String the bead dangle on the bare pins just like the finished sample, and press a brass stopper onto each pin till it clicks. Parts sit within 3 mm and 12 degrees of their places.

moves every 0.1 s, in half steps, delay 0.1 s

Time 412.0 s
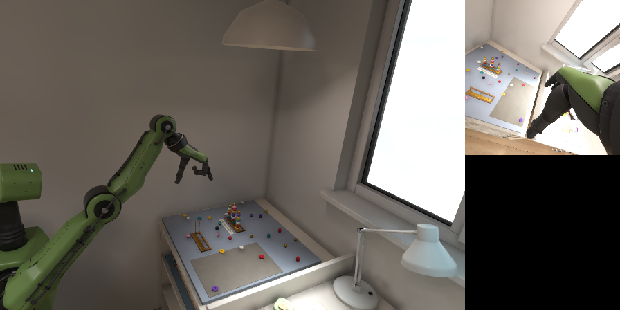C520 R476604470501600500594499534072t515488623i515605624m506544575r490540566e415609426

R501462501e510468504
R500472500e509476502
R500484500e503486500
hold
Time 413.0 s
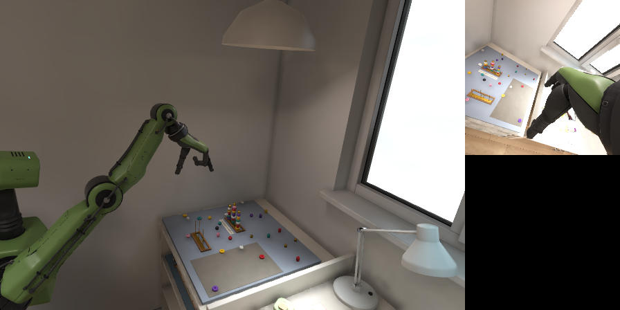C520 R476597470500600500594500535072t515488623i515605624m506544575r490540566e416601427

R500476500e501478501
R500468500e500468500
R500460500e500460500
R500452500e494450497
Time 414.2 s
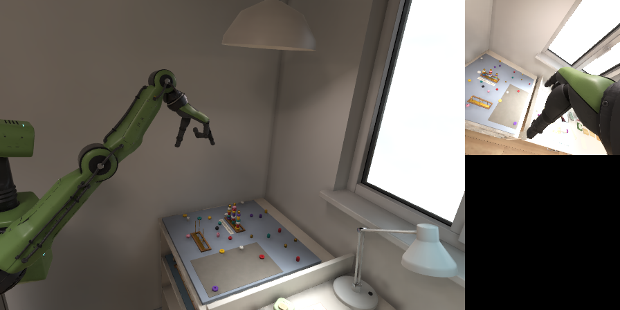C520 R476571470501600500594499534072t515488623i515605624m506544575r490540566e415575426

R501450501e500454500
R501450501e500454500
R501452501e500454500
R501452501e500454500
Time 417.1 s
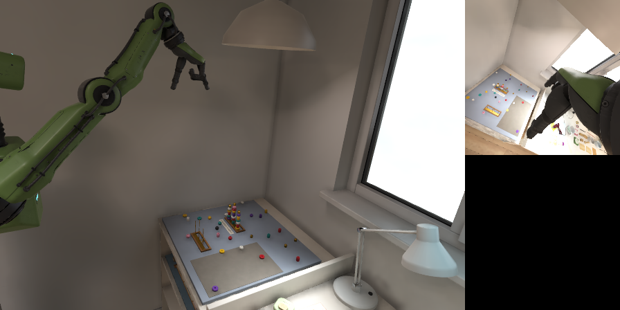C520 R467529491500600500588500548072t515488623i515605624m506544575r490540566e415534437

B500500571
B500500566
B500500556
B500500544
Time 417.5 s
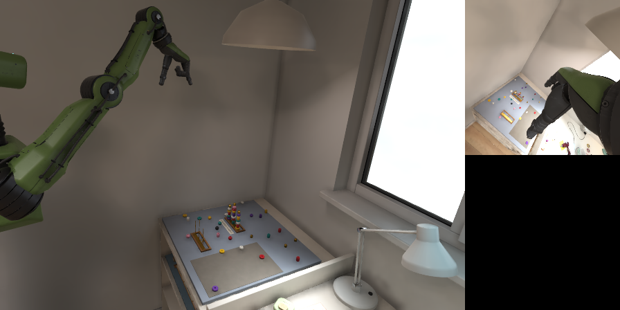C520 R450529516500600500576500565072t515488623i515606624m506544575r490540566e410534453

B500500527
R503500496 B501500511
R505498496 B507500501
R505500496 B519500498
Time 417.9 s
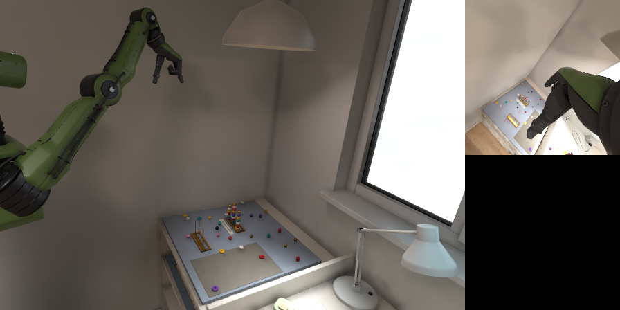C520 R443529524500600500572500570072t515488623i515605624m506544575r490540566e406533459

B532500499
B543500499
B553500500
B561500500
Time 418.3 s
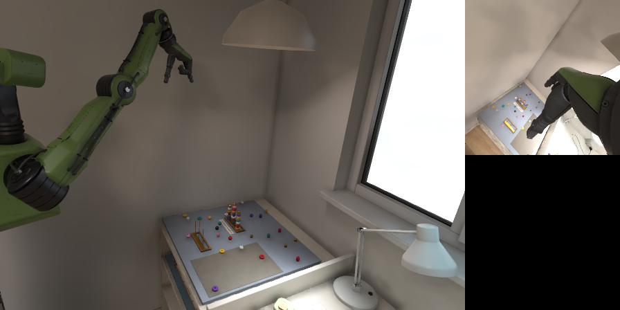C520 R454529533500600500572500570072t515488623i515605624m506544575r490540566e415534467

B565500500
B567500499
B566500499
B563500500
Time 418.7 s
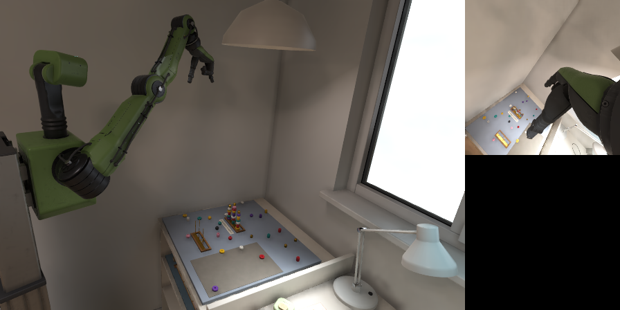C520 R474529552500600500572500570072t515488623i515605624m506544575r490540566e434534486

B556500500
B548500500
B538500500
B526500500
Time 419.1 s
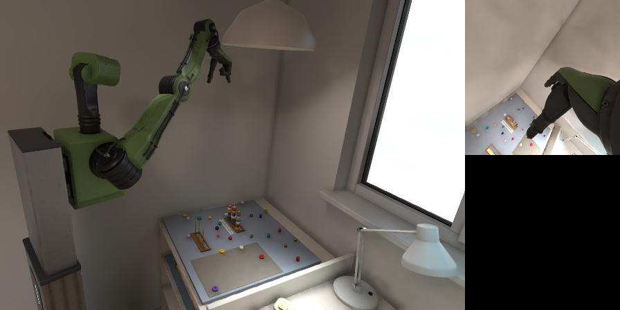C520 R490530568500600500572500570072t515488623i515606624m506544575r490540566e452534502

B513500500
hold
hold
R496496495
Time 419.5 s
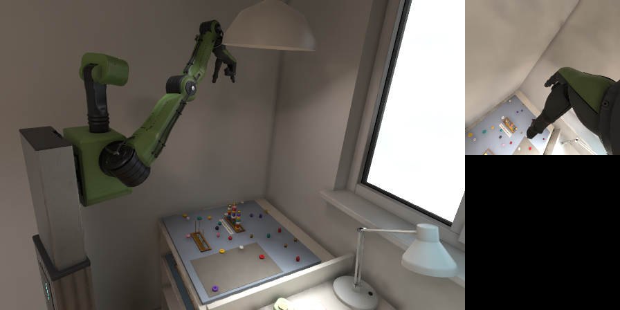C520 R494529571500600500572500570072t515488623i515606624m506544575r490540566e457534507

hold
hold
hold
hold
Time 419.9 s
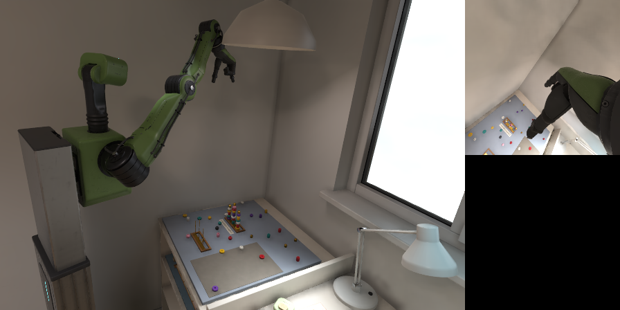C520 R494529571500600500572500570072t515488623i515606624m506544575r490540566e456534507

hold
hold
hold
R519512507503502501500t500505501i500496501
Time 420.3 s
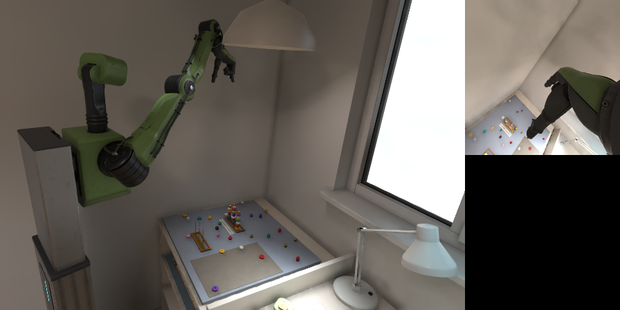C520 R493529571500600500572500570072t515488623i515606624m506544575r490540566e457534507

R539524513506504504500t500512501i500489501
R565544517510508507500t500512501i500488501
R583558519512512508500t500511499i500487495
R592568518513514509500t500510493i500487487
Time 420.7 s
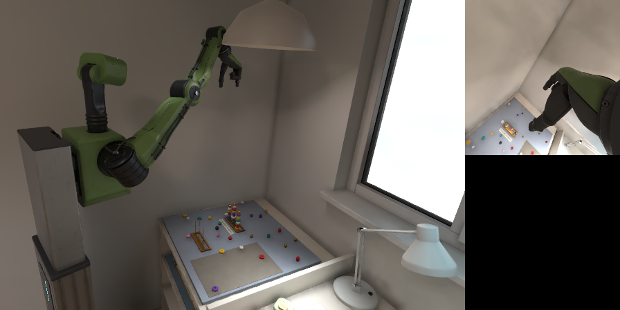C520 R502535573497600505575499567054t515500624i516593625m506544575r490540566e461538508

R588572515510514508500t500513485i500487483
R498496496502500499500t501511484i501490488
R498496496t501511489i501491495
R500498500500500500500t500504495i500497499
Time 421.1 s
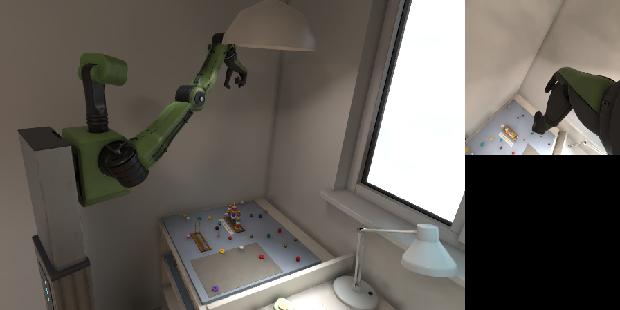C520 R506538575496600508576498565030t516515609i516576608m506544575r490540566e465542509

Rt500503499i500497500
Rt500500499
Rt500505499i501494498m500500498r500500498
R498500501t500501500i500499500m500500499r500500499
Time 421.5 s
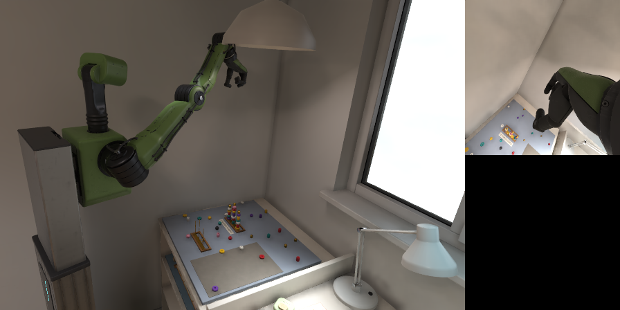C520 R506538575496600507576498565024t516519606i517572608m506544575r490540566e465542509

R488504508499498498500t500504500i501496499
R476508520497494499500t501510497i502490496m500500498r500500498
R468516530497492499500t500501500i500501500m500500501r500500501
R464520536497492499500i499505502
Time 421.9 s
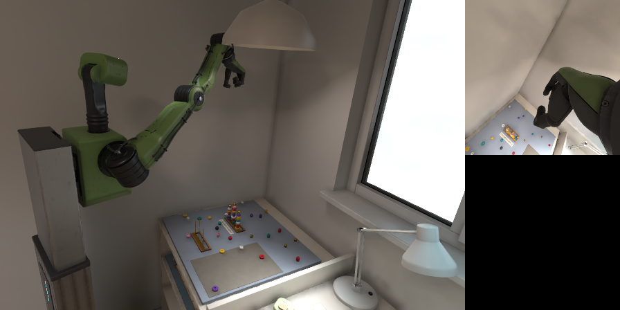C520 R503539577496600506574499567012t517527605i518564605m506544572r490540564e464542510

R472532539497492499500
R486540542500494500500
R508556542503496503500
R527568540506500504500
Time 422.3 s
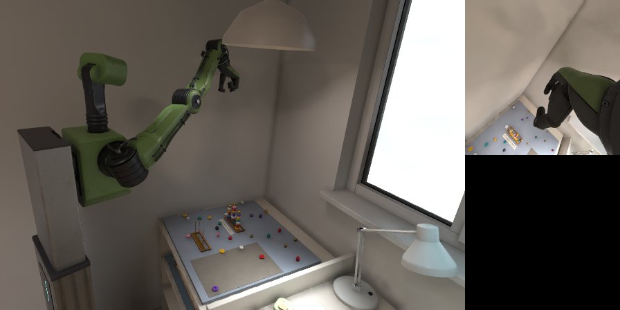C520 R498546585497600505571499570020t516523606i517571608m506544574r490540566e462546515

R547580536510502507500
R560582530511506506500
R572582518511510506500
R578574506513512505500
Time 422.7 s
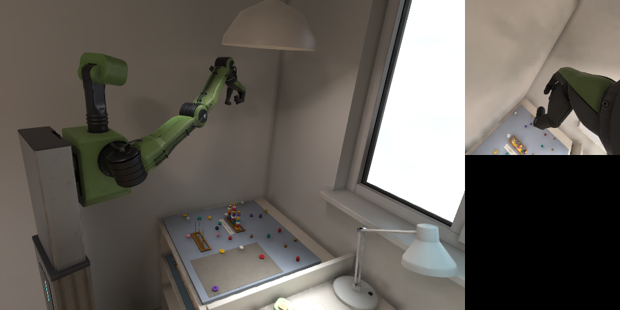C520 R508562593493599512573497569020t516523606i517571608m506544574r490540566e467560519

R584566492512514503500
R585558483512516501500
R576544479509514500500
R557532481507512501500
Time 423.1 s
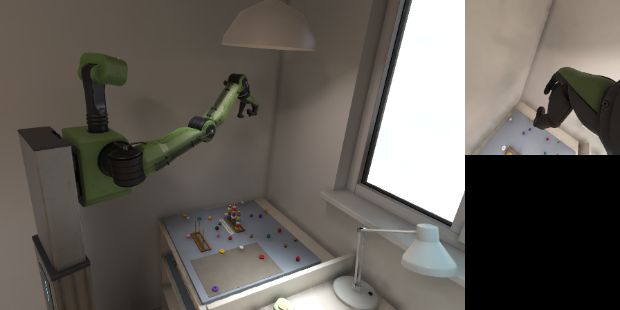C520 R525576591492597521580493560020t516523606i517571608m506544574r490540566e476573517

R531514486
hold
R500498500
R500498500500500500500
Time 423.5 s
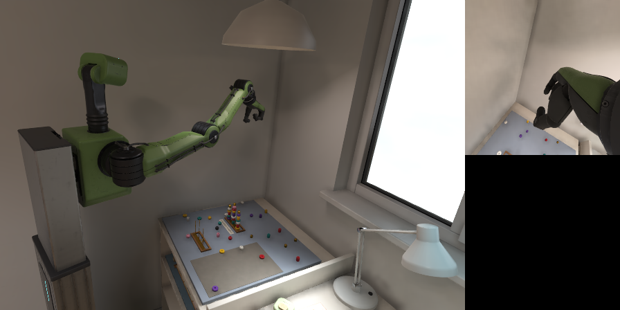C520 R531579589493597524582492557020t516523606i517571608m506544574r490540566e479578515

hold
hold
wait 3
E494505
E473521
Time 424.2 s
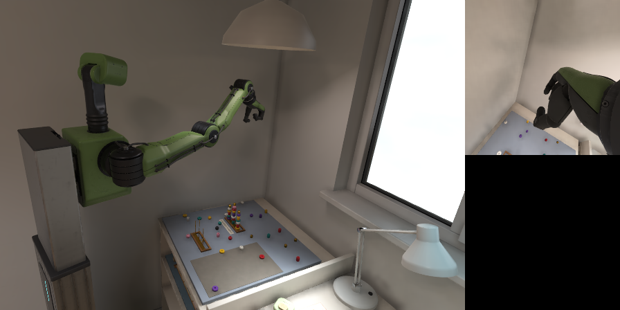C520 R531579589493597524582492557020t516523606i517571608m506544574r490540566e479577515

E441545
E407571
E378593
E362606
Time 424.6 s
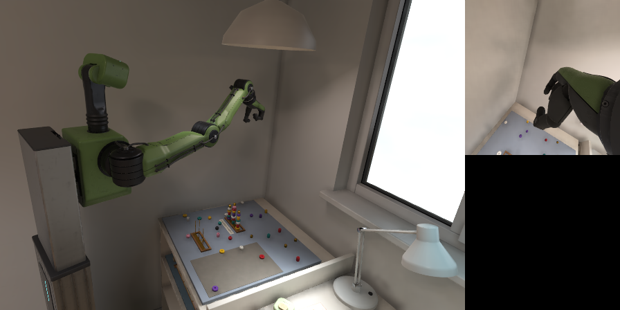C520 R531579589493597524582492557020t516523606i517571608m506544574r490540566e479577515

E360608
E374597
E400576
E437548
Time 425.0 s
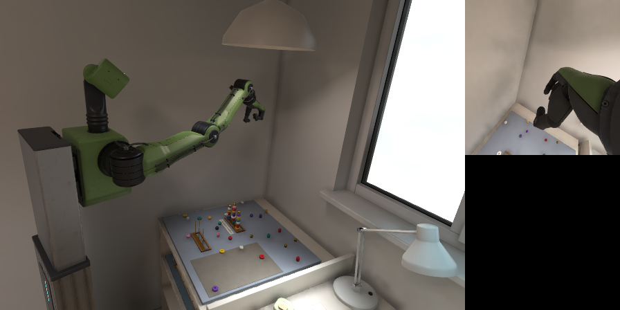C520 R531579589493597524582492557020t516523606i517571608m506544574r490540566e479577515

hold
hold
hold
hold
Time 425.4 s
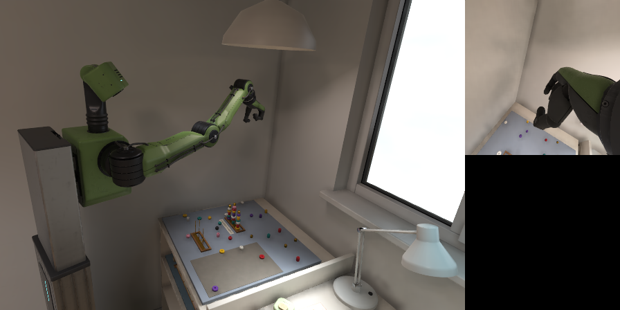C520 R531579589493597524582492557020t516523606i517571608m506544574r490540566e479577515

hold
hold
R496514487497502506500
R491530470492504511500
R488550453489508514500
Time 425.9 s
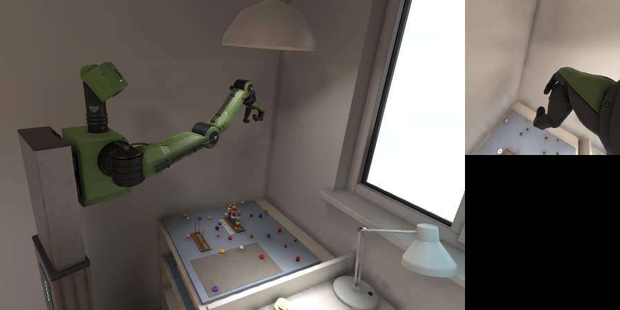C520 R530580587491597522583495556020t516523606i517571608m506544574r490540566e480578515

R485558443491510517500
R486562439494510513500
R483558442496508510500
R485556447500506502500
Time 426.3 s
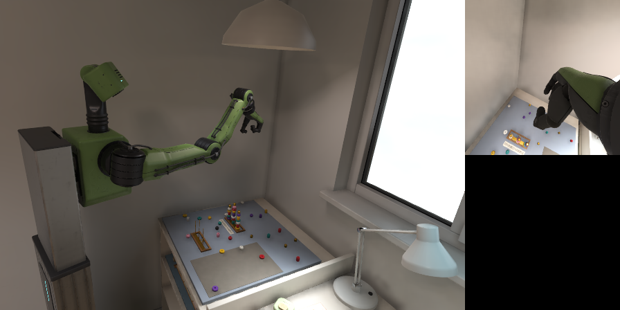C520 R527592575483597519586506551020t516523606i517571608m506544574r490540566e482594514

R486552449505504497500
R488548453508504491500
R485544455510504490500
R484548451512504488500
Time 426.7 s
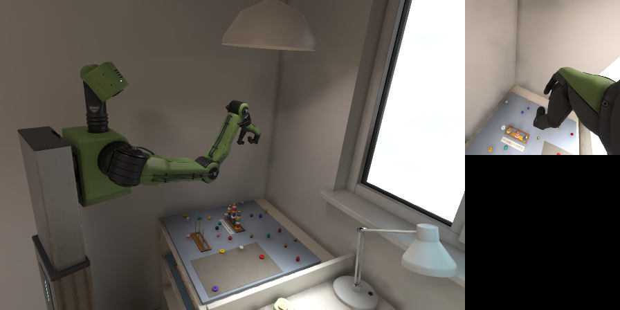C520 R525603565487596523588500548020t516523606i517571608m506544574r490540566e482613510

R483558442512508488500
R481568432510510491500
R480572426507512493500
R479576423506512491500
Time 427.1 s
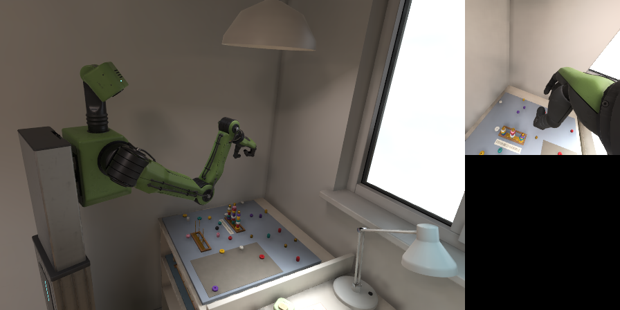C520 R521615553496595532590490542020t516523606i517571608m506544574r490540566e478633502

R479578423506512489500
R479578423507510485500
R479576423507508481500
R479576423506506479500
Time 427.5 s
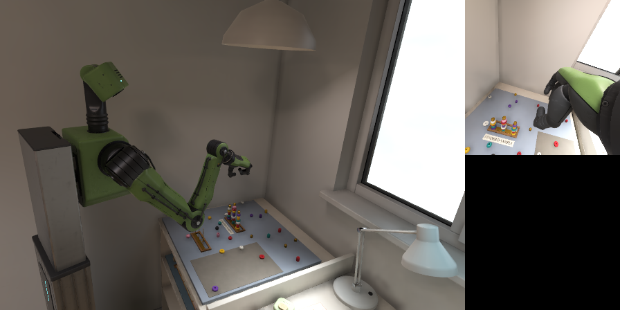C520 R517631537508593537592479534020t516523606i517571608m506544574r490540566e470653485

R477574423506506479500
R477574423501504480500
R477574423497500481500
R477574423492498485500
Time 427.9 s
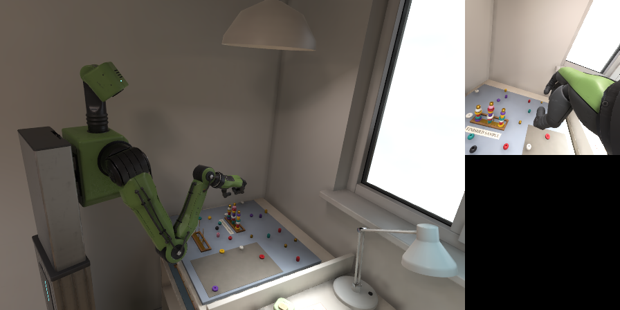C520 R513646521523589539588464530020t516523606i517571608m506544574r490540566e458668458

R477576423490494488500
R479576423485492491500
R478576425483490495500
R478576425480490499500
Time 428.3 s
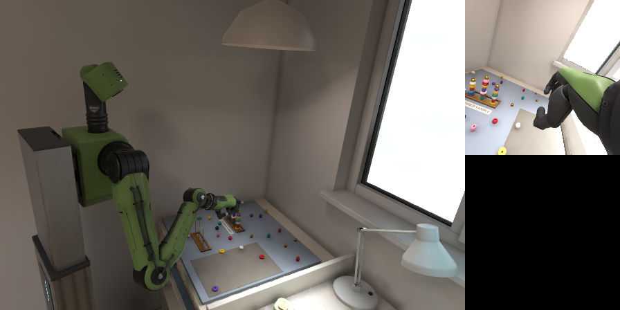C520 R509662505529590533583460538020t516523606i517571608m506544574r490540566e449667425

R478576425477490502500
R478574425477490506500
R476574425478490508500
R476576425478492512500
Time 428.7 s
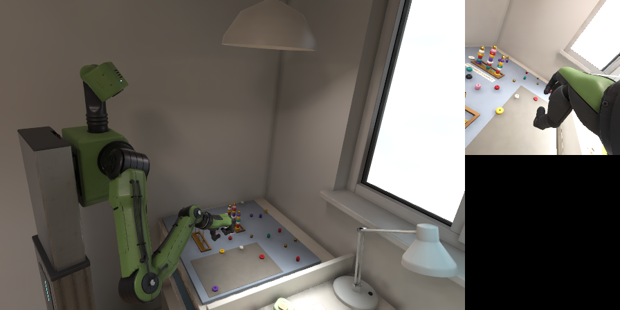C520 R504677489525595520581468550020t516523606i517571608m506544574r490540566e449654399

R478576425480496513500
R479574423483498515500
R479574423485500518500
R479574423487504518500
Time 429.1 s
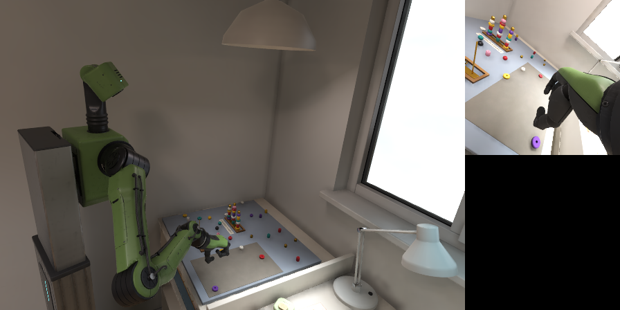C520 R499693473515599508581483556020t516523606i517571608m506544574r490540566e451639386

R478570427489508516500
R483554442494508513500
R488536461496506510500
R493518479
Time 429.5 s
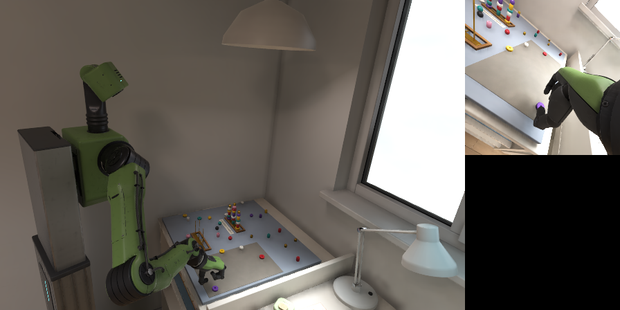C520 R495706459504600502585495552020t516523606i517571608m506544574r490540566e450632380

R496508489500502502500
hold
hold
R500500500500500500500
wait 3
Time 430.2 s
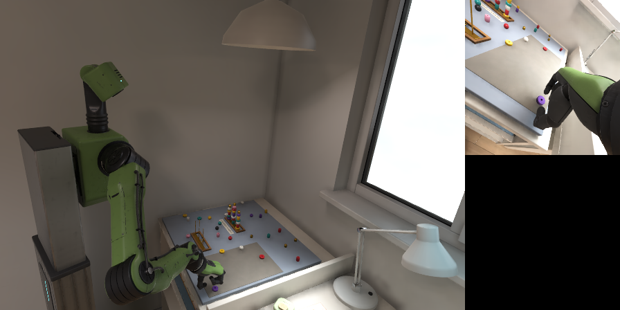C520 R495708457502600501586497551020t516523606i517571608m506544574r490540566e450630379

hold
R498500502
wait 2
R500500500
hold
R502502500500502500500
R506504501500508500500
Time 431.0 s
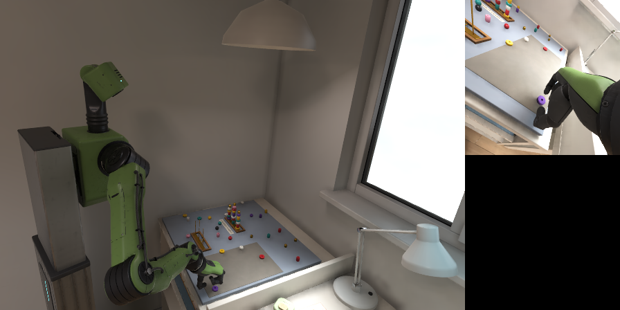C520 R494708457502600501586497551020t516523606i517571608m506544574r490540566e450630379

R512506502500516500500
R518510503500520500500
R520514503500520500500
R516518503500514500500
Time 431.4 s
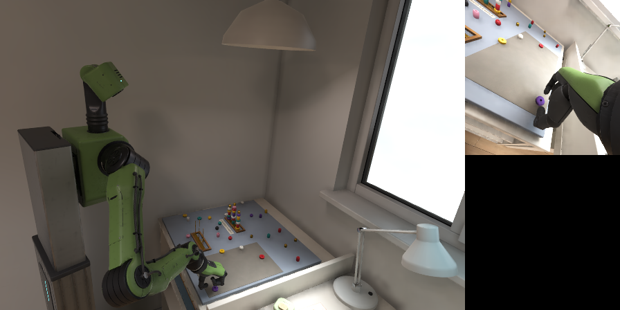C520 R497709457502600501590497543020t516523606i517571608m506544574r490540566e447635381

R511522504500508500500
R508520503
R502518500500498500500
R500512500
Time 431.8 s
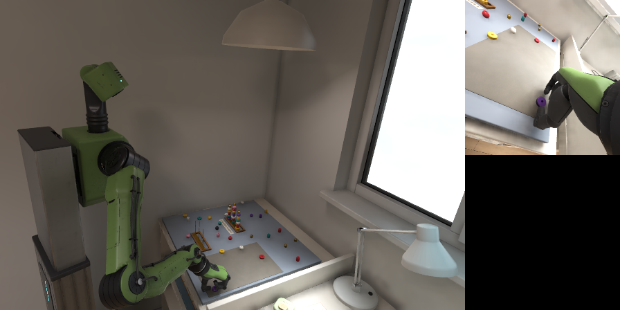C520 R499714458502600501593498536020t516523606i517571608m506544574r490540566e443642385

hold
R502502502
hold
R500500500
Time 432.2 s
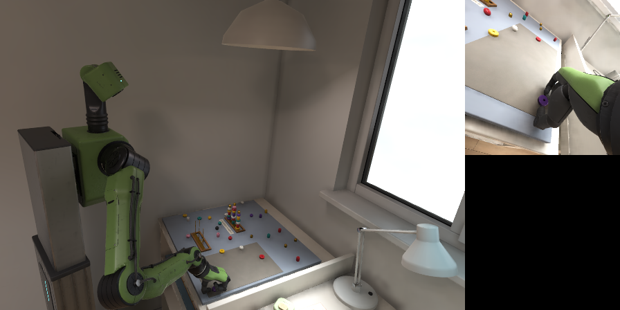C520 R499715458502600501593497537020t516523606i517571608m506544574r490540566e442643386

Rt501500500
Rt501504500i500496500
Rt501505500i500495500
Ri501495500
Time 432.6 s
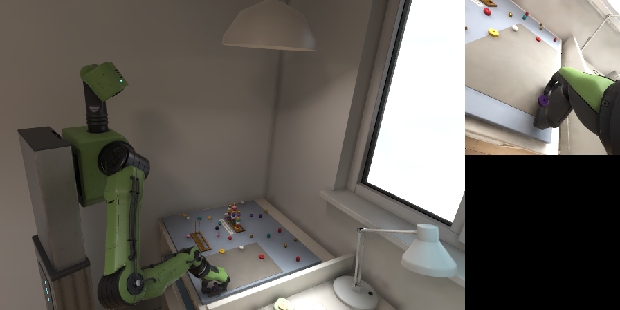C520 R499715458502600501593497538019t517523606i517570608m506544574r490540566e442643386

Ri501495500
Rt500502500i501495500
Ri500495500
Rt500503500i500495500
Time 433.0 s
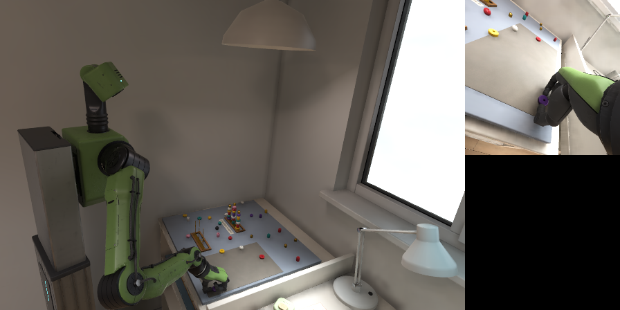C520 R499715458502600501593497538011t517528606i518564608m506544574r490540566e442643386

Rt500500499i500498499
R500496500t500502499i500497498m500500497r500500497
R500478500498504500500
R503458507498506500500t501504499i501496499m500500497r500500497
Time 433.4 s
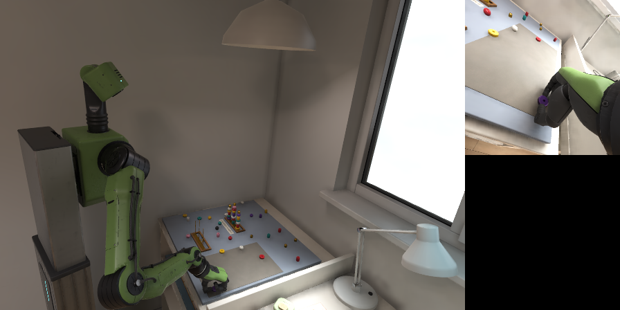C520 R499715458502600501593497537010t517528606i518562608m506544574r490540565e442643386

R512446526495508495500t500503499m500500497r500500497
R521442546491506492500t500502499m500500497
R521438558489506492500m500500497r500501497
R514434559489504496500
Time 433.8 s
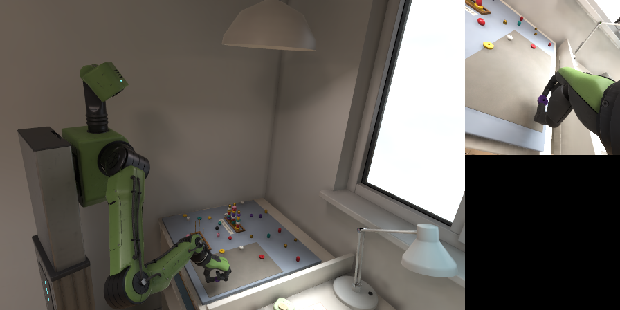C520 R502705462505600497594496533009t518530607i518563609m506544569r490540561e445645388

R507432556490504498500
R501428553492502501500
R494426550491498503500
R486426548493496505500i500495498m500500499
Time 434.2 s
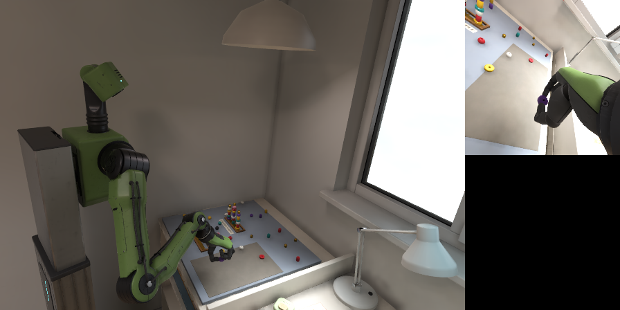C520 R504691474507599490595496531009t518530607i518563609m506544567r490541559e446658404

R480432543492498509500
R480438535492496511500
R483452530492490509500
R488466522493484505500
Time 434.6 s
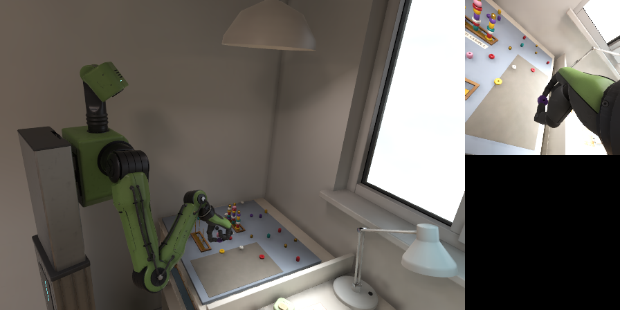C520 R500676483502599485594503534009t518530607i518562609m506544567r490541559e450667424

R490480510500492500500
R492488501504504499500
R494494497
R498498500502504500500
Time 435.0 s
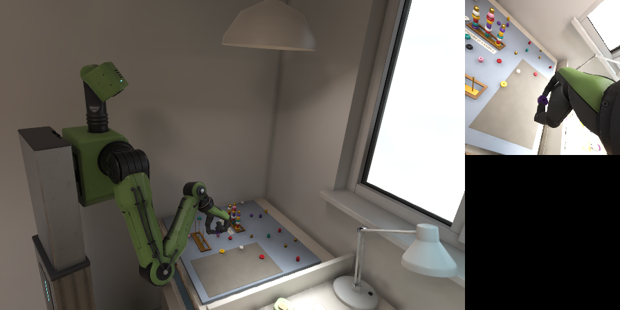C520 R498671485502599484592504538009t518530607i518562609m506544567r490541559e452668431

hold
hold
hold
hold
B500500503
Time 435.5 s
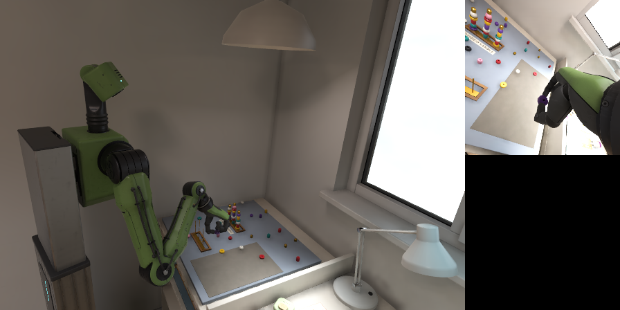C520 R498671485501599485593504537009t518530607i518562609m506544567r490541559e452668431

B500500513
B500500528
R500500502 B500500543
B500500555
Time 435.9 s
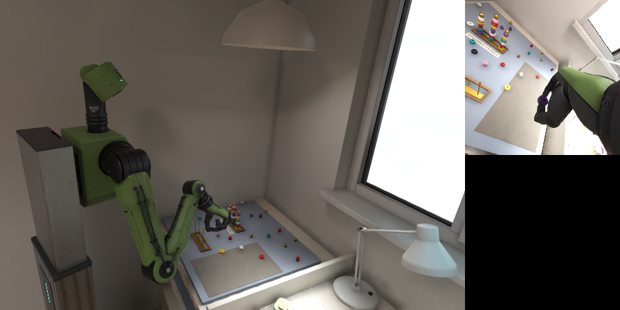C520 R497671491502599486591504541009t518530607i518562609m506544567r490541559e453668433

R499500504500498500500 B500500565
B500500572
B500500576
B500500577
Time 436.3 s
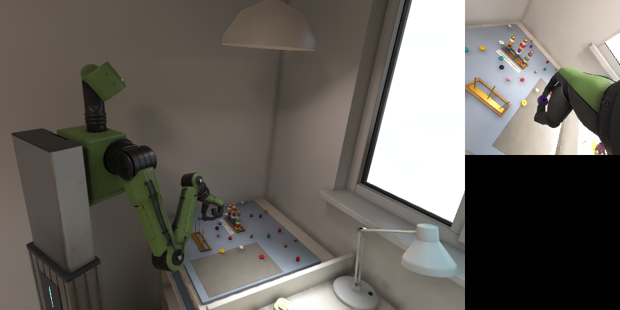C520 R490671512505599486581504558009t518530607i518562609m506544567r490541559e458668446

B500500575
B500500569
Rt498501499i501495497 B500500562
B500500551
